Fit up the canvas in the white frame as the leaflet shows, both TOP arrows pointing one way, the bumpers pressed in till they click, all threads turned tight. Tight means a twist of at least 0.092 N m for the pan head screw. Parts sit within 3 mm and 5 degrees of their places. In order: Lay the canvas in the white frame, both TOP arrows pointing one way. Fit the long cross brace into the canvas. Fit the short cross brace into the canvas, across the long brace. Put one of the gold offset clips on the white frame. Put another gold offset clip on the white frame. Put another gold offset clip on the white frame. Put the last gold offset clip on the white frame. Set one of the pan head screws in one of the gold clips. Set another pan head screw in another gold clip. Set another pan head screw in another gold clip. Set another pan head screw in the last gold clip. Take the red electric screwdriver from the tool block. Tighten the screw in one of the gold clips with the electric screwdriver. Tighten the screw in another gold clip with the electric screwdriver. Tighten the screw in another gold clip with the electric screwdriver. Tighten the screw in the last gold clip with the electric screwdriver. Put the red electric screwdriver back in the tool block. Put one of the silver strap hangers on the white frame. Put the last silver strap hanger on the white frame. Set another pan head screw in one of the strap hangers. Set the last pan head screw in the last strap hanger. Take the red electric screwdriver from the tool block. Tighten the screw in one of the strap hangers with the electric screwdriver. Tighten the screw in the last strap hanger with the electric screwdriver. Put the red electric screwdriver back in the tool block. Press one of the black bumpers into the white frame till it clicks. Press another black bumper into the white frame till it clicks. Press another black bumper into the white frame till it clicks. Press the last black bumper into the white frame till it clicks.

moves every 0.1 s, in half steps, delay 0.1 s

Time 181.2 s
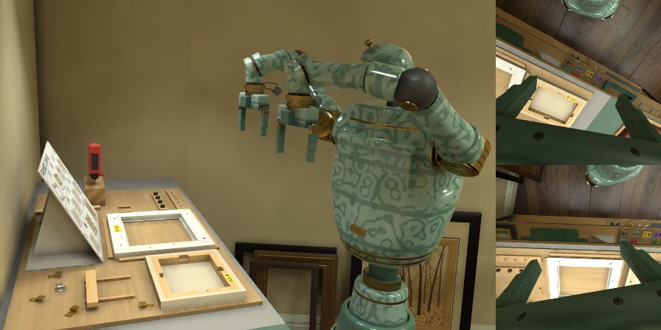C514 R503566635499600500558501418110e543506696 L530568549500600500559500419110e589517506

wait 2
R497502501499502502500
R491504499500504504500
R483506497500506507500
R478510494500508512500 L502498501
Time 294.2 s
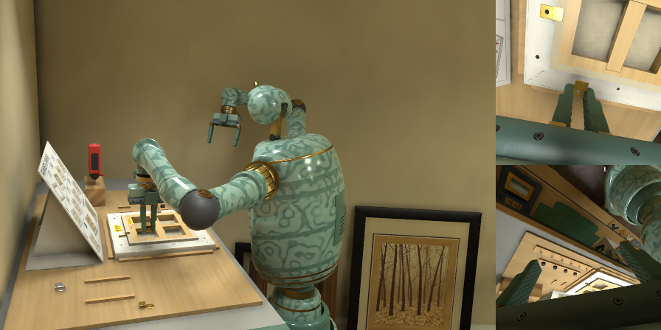C514 R472594739486592464594501467110e552555758 L432628562500600499593500536015e473592506

R502450501e503432479 L500450500e495470504
R502456501e501438482 L501456498e498470503
R502458501e500440484 L500458500e501470503
R502456501e500440484 L500456500e501466503
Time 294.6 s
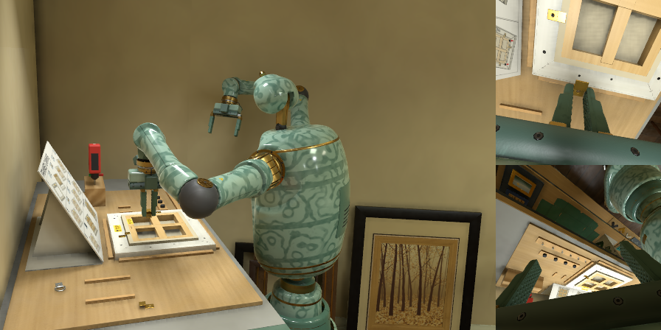C514 R473583739485592464594502467110e553540754 L432618562501600499593500536015e472586507

R500456500e497442485 L500456500e501464503
R500458500e497444485 L500456500e501462503
R500460500e497446485 L500458500e501464503
R500460500500500500500e496448486 L502460501e502464501
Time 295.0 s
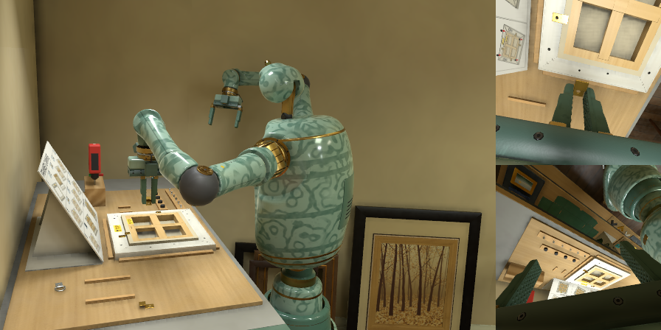C514 R473574739485592464594502467110e553528750 L432609562501600499593500536015e472578508

R502462501e495450488 L500462500e503462502
R500460500e496448486 L500460500e503460502
R500460500e495446485 L500460500e503460502
R500462500e495446485 L500462500e503460502
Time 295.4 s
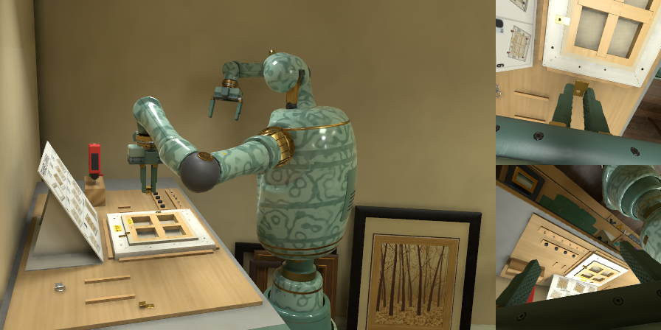C514 R472566740485592464594502467110e552517747 L432600562501600499593500536015e473570508

R499470502501500498500e494450487 L500468500e504460500
R499482502e493462489 L500480500e504470500
Re495480492 Le502486501
hold
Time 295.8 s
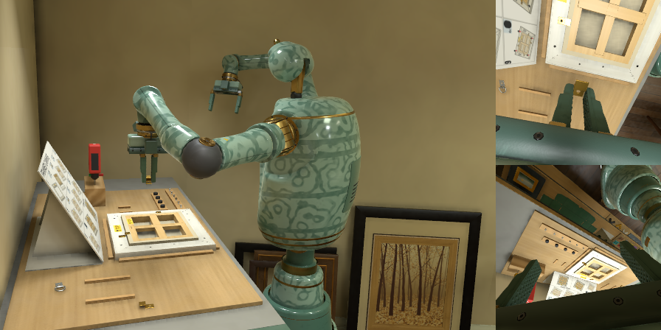C514 R472560740486592464594501467110e550506744 L432594562501600499593500536015e473562509

hold
L500498500
hold
L509514501498500499500
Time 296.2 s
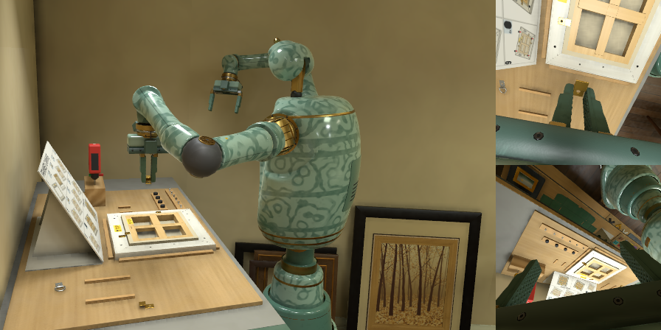C514 R472560740486592464594501467110e550506744 L432594562501600499593500536015e473562509

L531558502490500494500
L553600505482500492500
L561618506479500492500
L561614506481500493500
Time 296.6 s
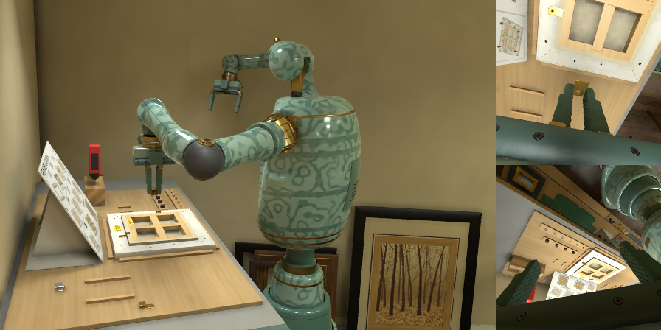C514 R472560740486592464594501467110e550506744 L439609563505599490593499536015e475566508

L558606504482500492500
L549594503483500493500
L533570503490500497500
L519546504
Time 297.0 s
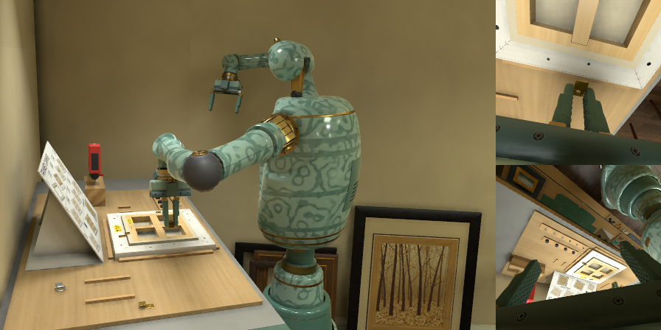C514 R472560740486592464594501467110e550506744 L449629563509597478593499536015e474572510

L509520501
hold
L500498500
hold
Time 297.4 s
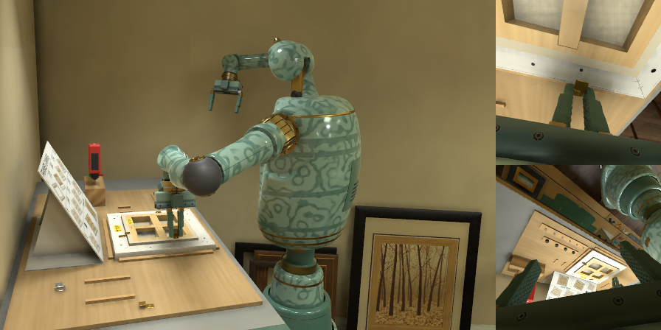C514 R472560740486592464594501467110e550506744 L452635564509597476593500536015e474574510

hold
L496512511
L491524520
L491528520
L495524513500500500500
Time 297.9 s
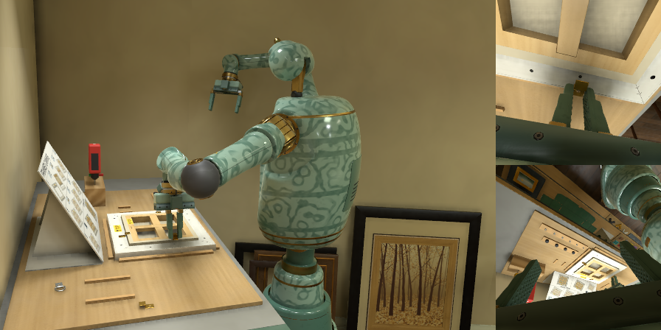C514 R472560740486592464594501467110e550506744 L451637566510597476593499536015e472577512

L500516504
L502510501
hold
R500500500 L500502500500500500510
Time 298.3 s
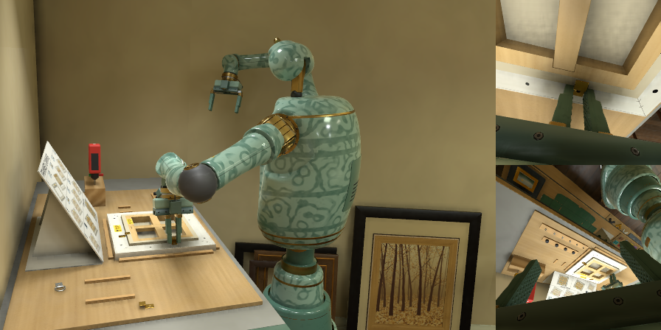C514 R472560740486592464594501467110e550506744 L450641567510597476593499536015e471579514

L500500500500500500508
hold
hold
hold
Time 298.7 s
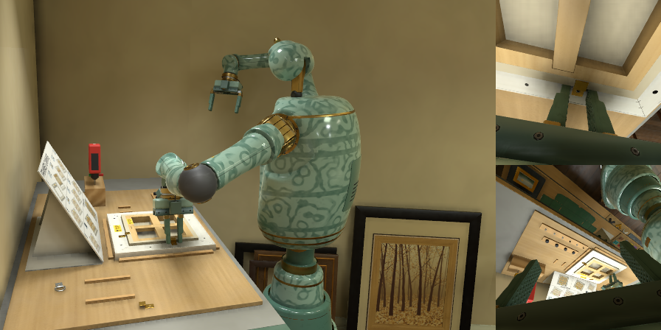C514 R472560740486592464594501467110e550506744 L450641567510597476593500536023e471579514

hold
L500488500
L499474497
L500470484
L500476468500496500511
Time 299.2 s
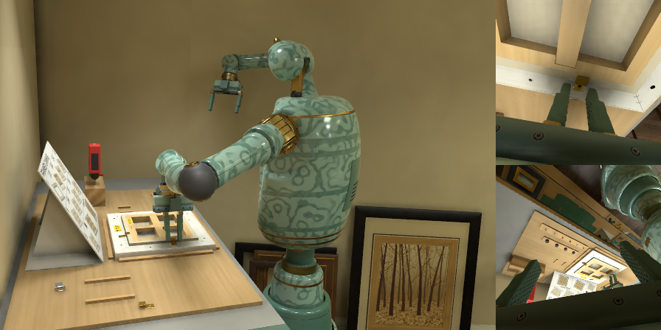C514 R472560740486592464594501467110e550506744 L450638567509597476593500536023e471578513

L500484444503472502500
L501494424508448502500
L501498401510432506500
L496498384509424508500
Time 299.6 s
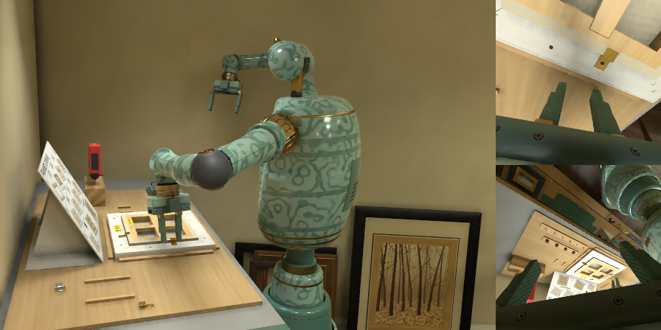C514 R472560740486592464594501467110e550506744 L450636554513598482582499558034e479569506

L495496374508422510500e578392474
L495498374507424511500e575418484
L495498371505426512500
L494498369502426513500
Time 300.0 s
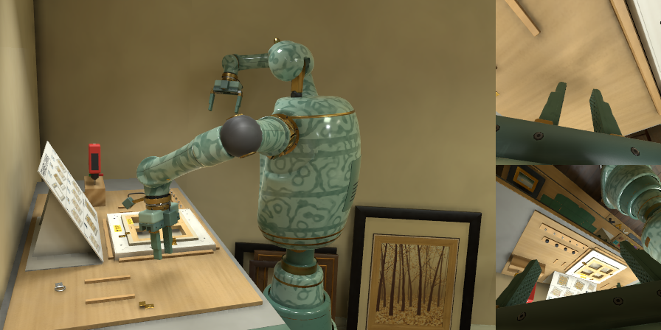C514 R472560740486592464594501467110e550506744 L449635528512599495538500592034e495547499

L493498370500424512500
L493498378500424512500
L495500395498432511500
L496504416497446510500
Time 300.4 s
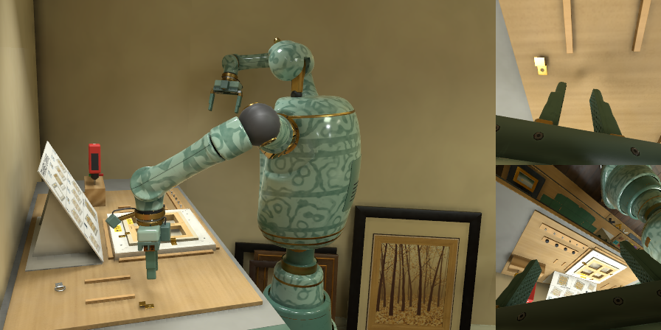C514 R472560740486592464594501467110e550506744 L448635501505600500484501599034e505540498

L497510442497470505500
L499512462
L500510481
hold
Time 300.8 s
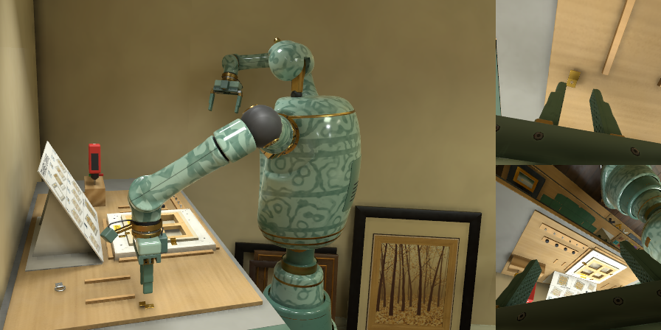C514 R472560740486592464594501467110e550506744 L447637490502600500465501594034e505541498

hold
hold
L509520496500506500500
L514540492499512502500
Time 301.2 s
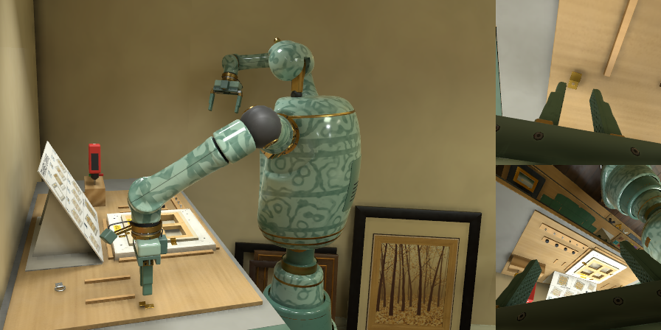C514 R472560740486592464594501467110e550506744 L447638490502600499466501594034e505542498

L513546494
L506536497498504499500
L503524499
L500514500500500500500
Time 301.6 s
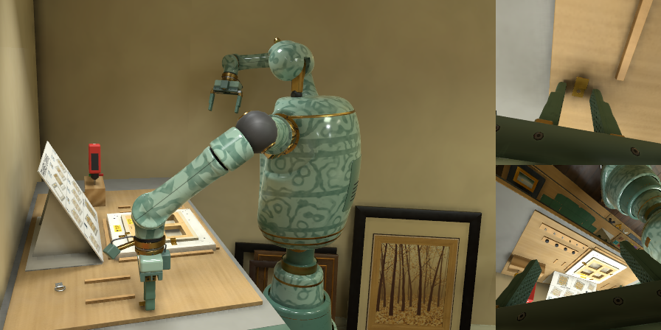C514 R472560740486592464594501467110e550506744 L449646488502600499472502596034e503544498

hold
hold
hold
hold
L502502501500500500466
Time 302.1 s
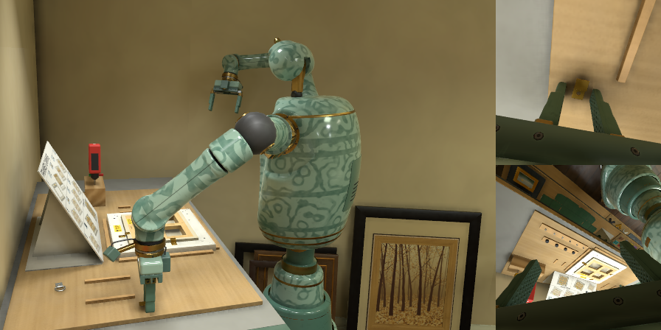C514 R472560740486592464594501467110e550506744 L449647488502600499471501596034e502545498

hold
L500500500
hold
hold
L500500500500500500510
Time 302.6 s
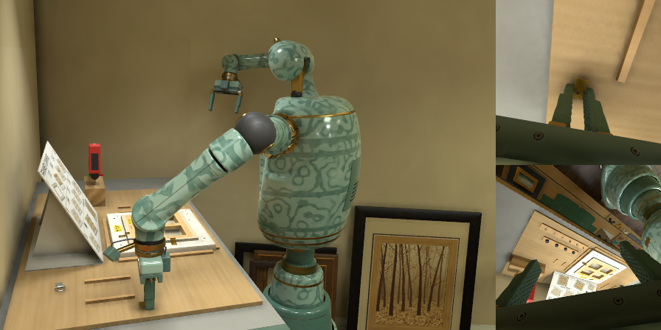C514 R472560740486592464594501467110e550506744 L449647489502600499471501596015e503545498

hold
L501500498500500500491
hold
hold
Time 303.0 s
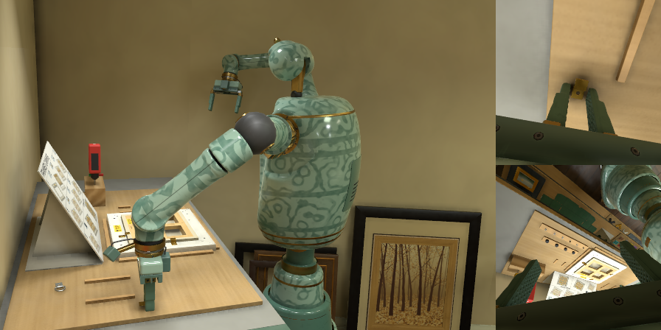C514 R472560740486592464594501467110e550506744 L449647488502600499471501596016e503545498

hold
hold
L500500500500500500484
hold
hold
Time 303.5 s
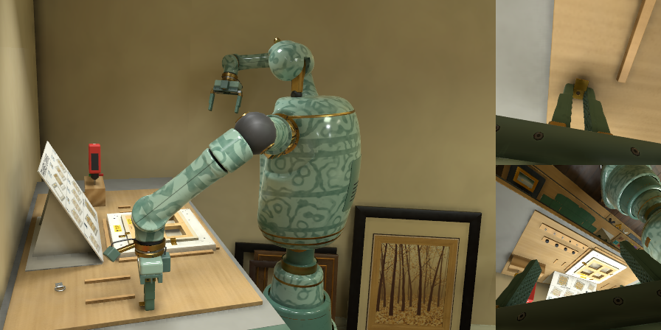C514 R472560740486592464594501467110e550506744 L449647488502600499471501596015e503545498

hold
L501494503
L502480513
L503468530
L504468560
L506474587500498500500
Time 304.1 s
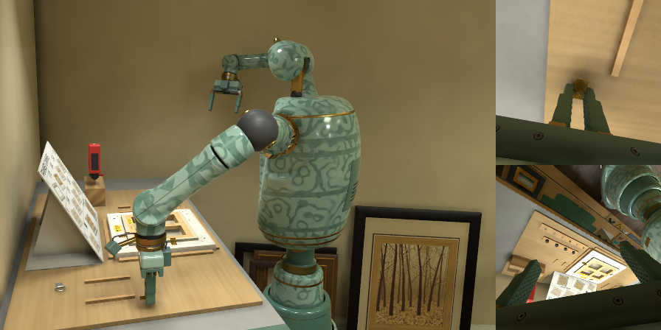C514 R472560740486592464594501467110e550506744 L449643493501600499471502596015e505541498

L507478611
L508480623503498499500e499494502
L509480626503498499500e491508499
L508480628
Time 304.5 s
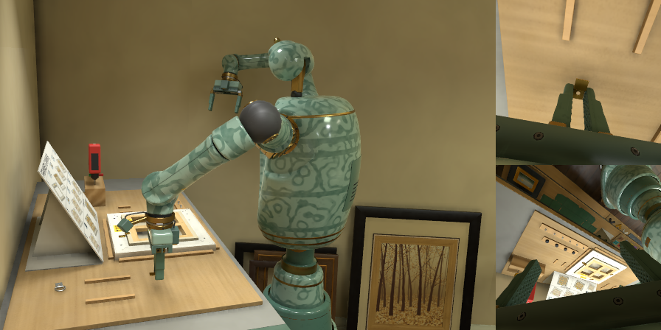C514 R472560740486592464594501467110e550506744 L451638516501600499470502595015e505540498

L509482626501498498500
L509484626501498498500
L509486626
L509488626502498501500
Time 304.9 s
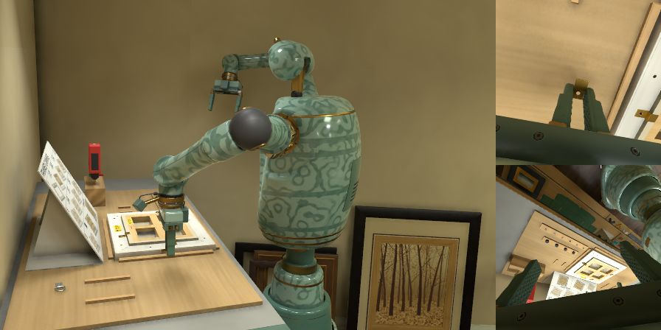C514 R472560740486592464594501467110e550506744 L453634543501600498469502595015e496547499

L507492625
L508494628500498500500
L509496626
L508498628500498500500e402610575
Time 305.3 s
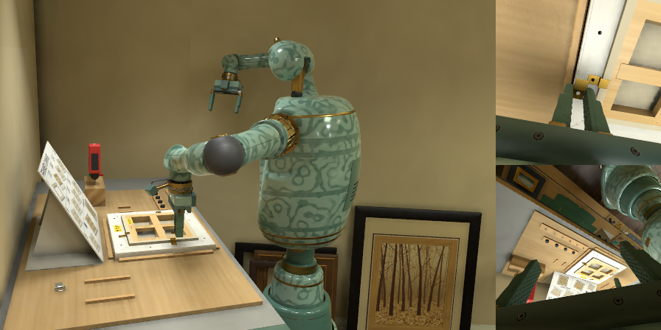C514 R472560740486592464594501467110e550506744 L454633569500600498467502594015e479569506

L508500628
L509500626500498500500
L511500627
L509500626503498499500e421528623
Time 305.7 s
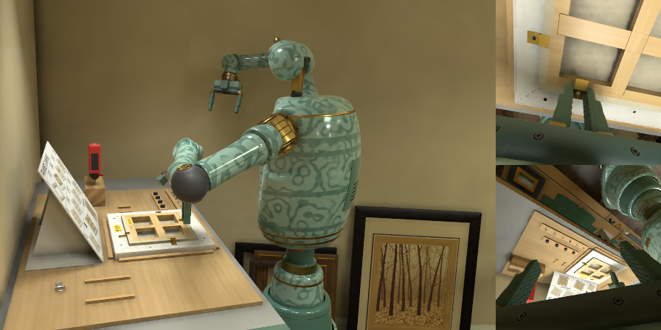C514 R472560740486592464594501467110e550506744 L456633596500600498465502594015e459586529

L507502613e430496610
L508504593502498501500e447486594
L506510561e472496563
L505514535
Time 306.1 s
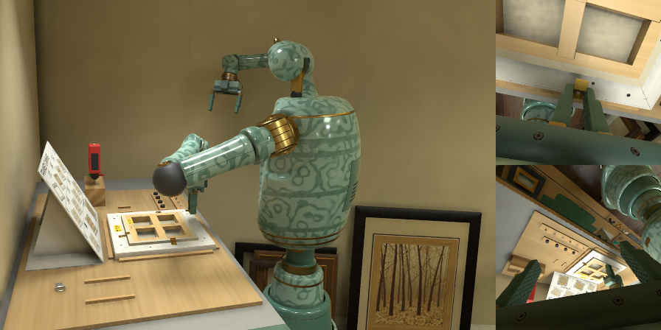C514 R472560740486592464594501467110e550506744 L457634619500600498464501593015e448585549

L502510513
hold
L500500500
hold
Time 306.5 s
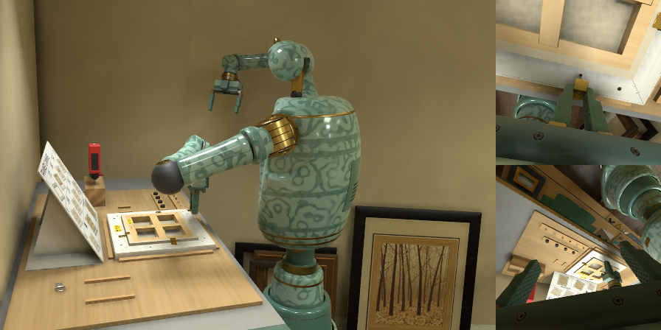C514 R472560740486592464594501467110e550506744 L458636621500600499464501593015e448586551

L498504499
L488514493498500499500
L480524491
L482526492
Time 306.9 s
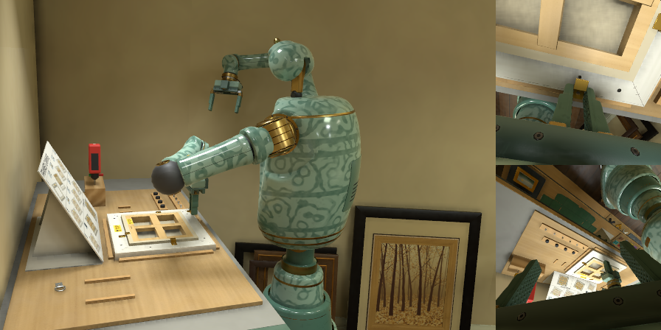C514 R472560740486592464594501467110e550506744 L457637621500600499464501593015e448587550

L489522496
L495516497
L498510499
hold
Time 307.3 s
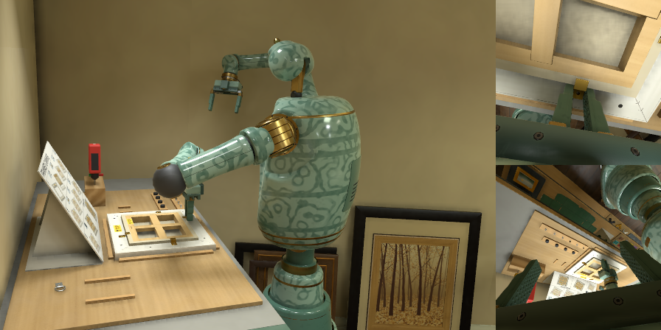C514 R472560740486592464594501467110e550506744 L454642620500600498464502593015e449588549

L502502501500500500510
L503502499500500500507
hold
hold
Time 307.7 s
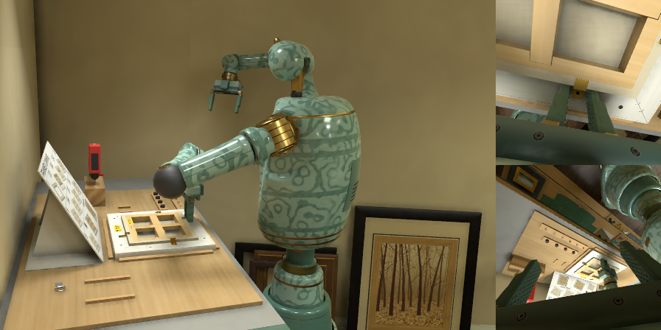C514 R472560740486592464594501467110e550506744 L454642620500600499464501593023e449589549

L500502500
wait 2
L500488500
L499476502
L496472514
